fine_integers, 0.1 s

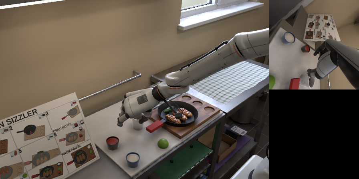R 617 174 114, 46 -12 -88, 39 92 7, 47, tips 21 19 176, 21 114 178, 9 62 105, -14 57 94, -30 56 85. Base. Camera -54 759 798, 64 -58 -50, -67 -75 0
61732,17447,11434,5482,25900,-355,4735,2144,1886,17624,2119,11351,17806,927,6152,10482,-1384,5732,9387,-3021,5565,8454,0,0,0

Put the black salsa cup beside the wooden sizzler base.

62313,20960,11220,3587,25368,-198,4736,2137,1886,17623,2166,11363,17802,928,6153,10493,-1388,5729,9325,-2993,5578,8455,-14,-17,2
